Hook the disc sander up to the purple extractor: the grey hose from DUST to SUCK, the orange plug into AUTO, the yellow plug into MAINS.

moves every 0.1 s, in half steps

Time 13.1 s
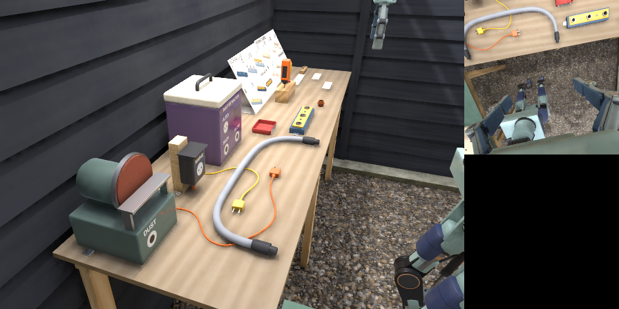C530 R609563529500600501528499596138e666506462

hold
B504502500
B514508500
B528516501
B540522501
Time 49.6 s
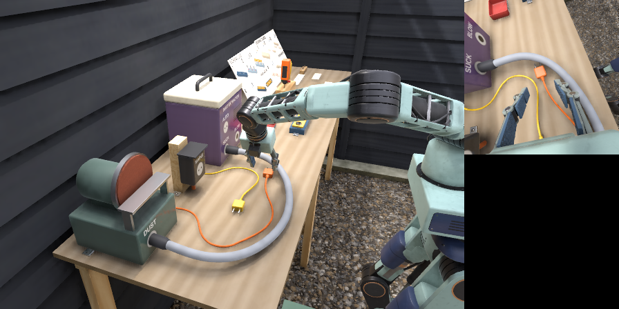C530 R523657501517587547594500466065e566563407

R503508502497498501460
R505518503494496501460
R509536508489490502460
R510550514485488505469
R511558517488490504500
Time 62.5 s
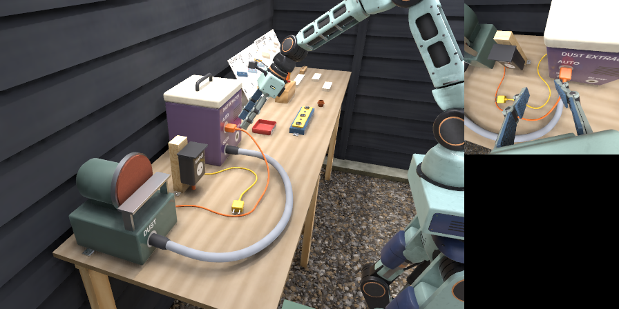C530 R508625525445583497492498600065e609522485

R496522452499462497500
R493524452499462497500
R492528454499462497500
R495530453498462499500
R493530455500464500500e476522518
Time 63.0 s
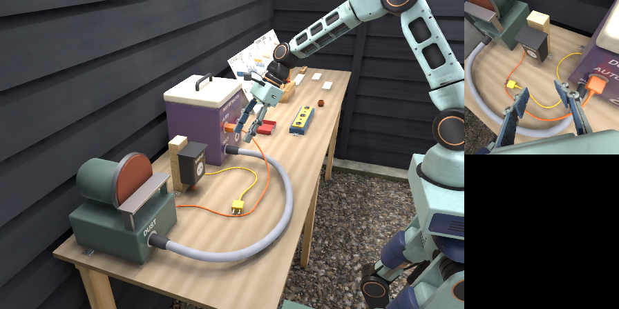C530 R506632513451584478457498590065e606527492

R492530454501464498500e474524514
R490530453501462498500e473528516
R493532455499462497500
R495530456501464498500
R496532455501462498500
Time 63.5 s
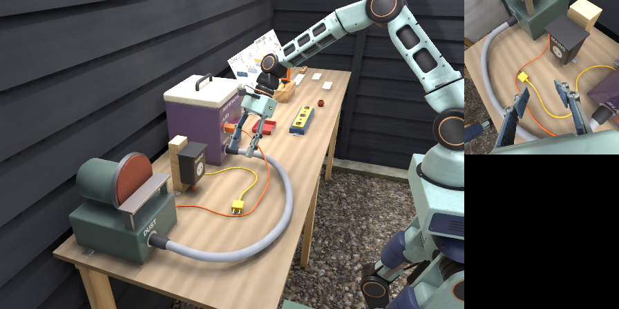C530 R504640500462585464429498570065e599534496

R495534456501462498500
R496534459501464498500
R497534457499464497500
R497534457499464497500
R497536460500464500500
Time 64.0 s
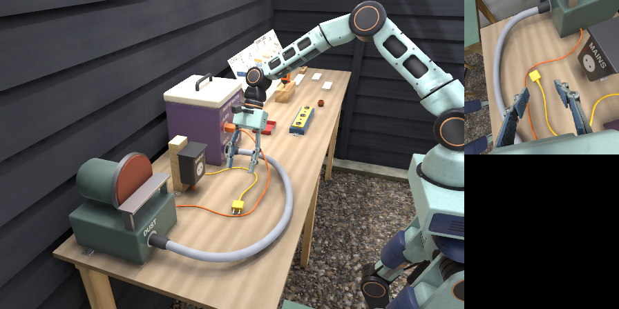C530 R503650489479586454409500541065e589544498

R499532461500466500500
R500528467501470498500
R499520476501478498500
R498512484500488500500
R500506493500494500500
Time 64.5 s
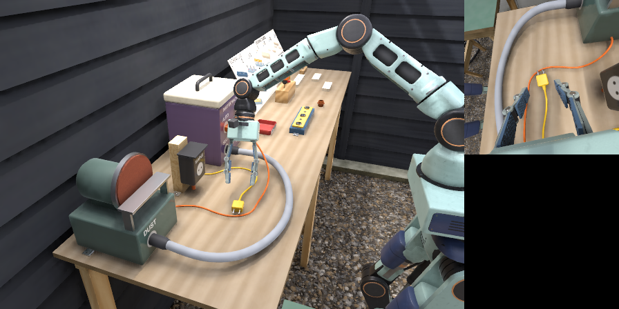C530 R503656481491586451402500518065e583551497

hold
hold
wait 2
R498508496500500500488
R497520491
R495536485
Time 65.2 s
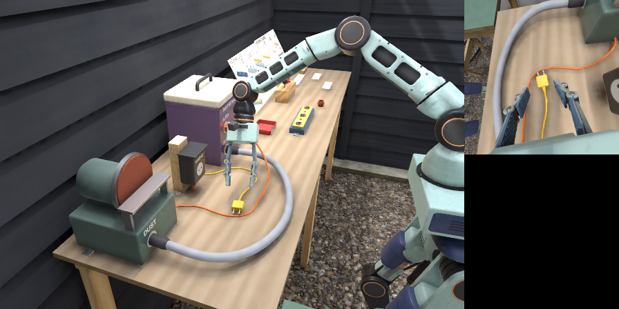C530 R502659479492587451401500517058e581553497

R494546480
R494548480
R496544481
R497532486
R499522490
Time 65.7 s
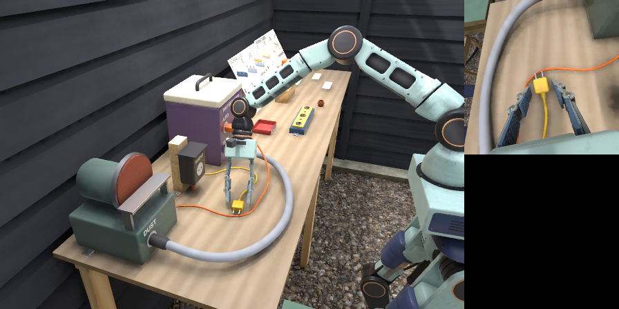C530 R501670475492586450401501517053e577559497

R499512494
hold
hold
R500500500500500500460
R500500500500500500460
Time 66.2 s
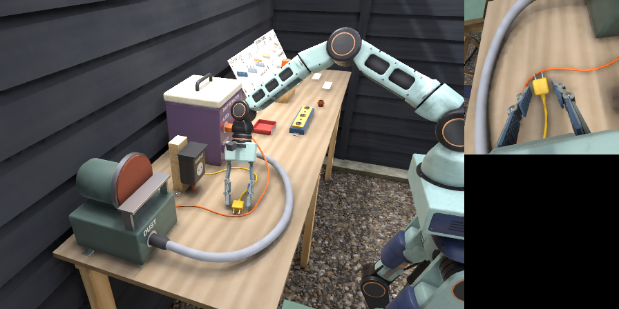C530 R501672474492587451402500517051e577560497

R500500500500500500460
R500500500500500500460
R500500500500500500464
hold
R500500500500502500500
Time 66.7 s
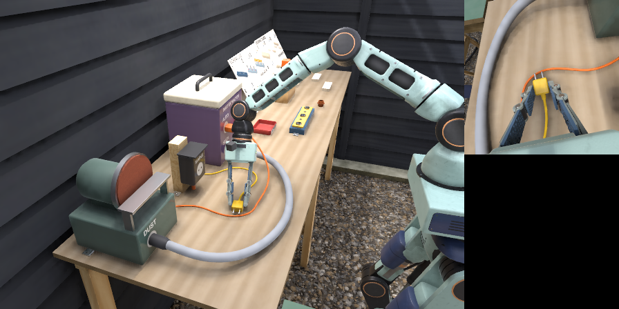C530 R501672474492587451402500517035e577560497

R500498500500506500500
R500494500500510500500
R500486500500518500500
R499480502502528501500
R499478502502534501500
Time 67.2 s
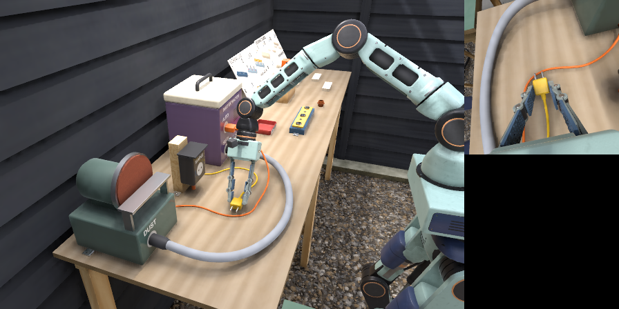C530 R501669474483587453406500534035e580554497

R499476502500536500500
R500476500498538499500
R500474500500538500500
R499474502500538500500
R499474502500538500500
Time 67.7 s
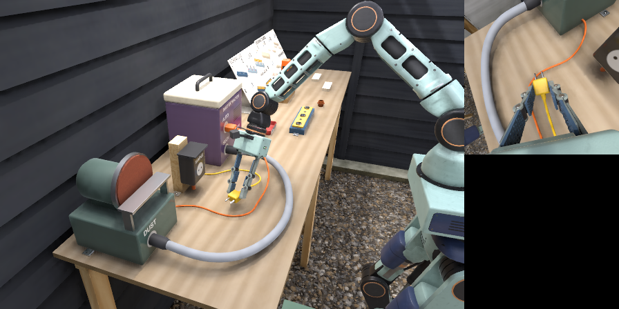C530 R500662474467587462424500565035e587543494

R499476502500538500500
R499476502500538500500
R497478505501538498500
R493482510501536498500
R488486514500538500500
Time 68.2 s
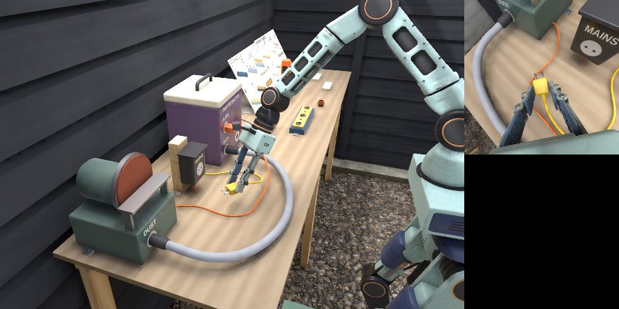C530 R499656476457587476452501588035e591533486

R487490520502538501500
R485490519502538501500
R485490519500538500500
R487490520501538498500
R487490520503538499500
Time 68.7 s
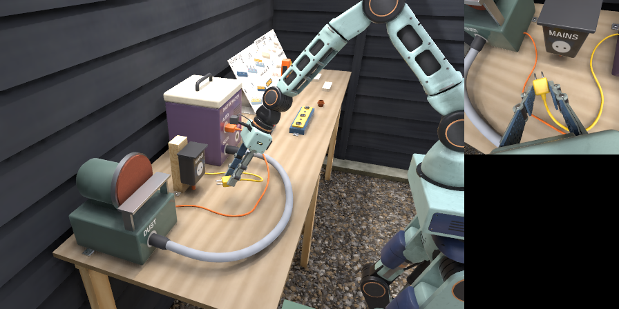C530 R495654481451587493486500599035e589529476

R484490518502540501500
R485492516500538500500
R482490517500538500500
R480490513503538499500
R481492511503536499500
